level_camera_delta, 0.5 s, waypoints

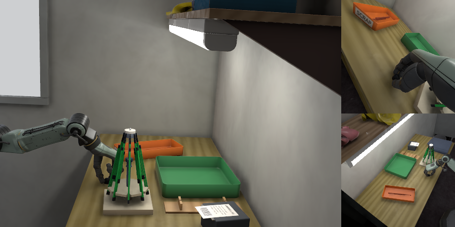R -211 614 1451, 0 100 0, 86 0 51, 18, tips 19 37 149, 31 74 150, 8 75 150, -13 49 75. Base. Camera 634, 1 23 97, 100 -6 0

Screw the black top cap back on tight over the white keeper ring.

R501486500500500500485t501506499i499497499m500498499r500501495 B500500500
